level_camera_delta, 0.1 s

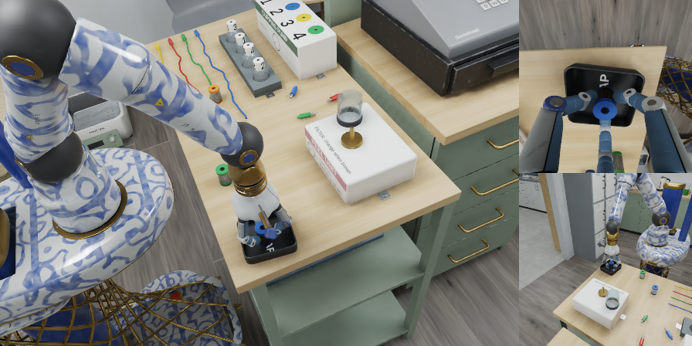R -101 732 494, 0 100 0, -98 0 18, 27, tips 0 -22 146, 18 10 145, -19 10 145. Base. Camera 1608, -11 74 66, 99 15 0

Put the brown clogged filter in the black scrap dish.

R501502499500502501499t500499500i500501500m499500500 B500500500
